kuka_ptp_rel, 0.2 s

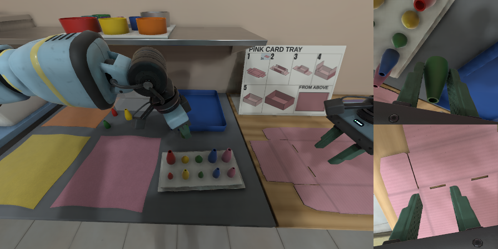R joints 146 75 -99 121 -77 99 -45, 412 -367 112, 1 1 -100, 100 1 1, 38. L joints 138 27 -96 108 -81 67 16, 487 16 103, 15 -31 -94, 90 43 0, 31. Torso joints 349. Base. Head 2 44. Camera 216 2 393, 72 2 -70, 3 -100 0

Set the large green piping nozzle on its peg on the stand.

R: PTP_REL {A1 0.30, A2 0.00, A3 0.20, A4 -0.11, A5 0.22, A6 0.29, A7 -0.05}
L: PTP_REL {A1 -0.13, A2 -1.37, A3 0.89, A4 0.24, A5 1.92, A6 -0.10, A7 -5.61}
L: GRIP(26.5)
SET_torso({t1 -2.4})
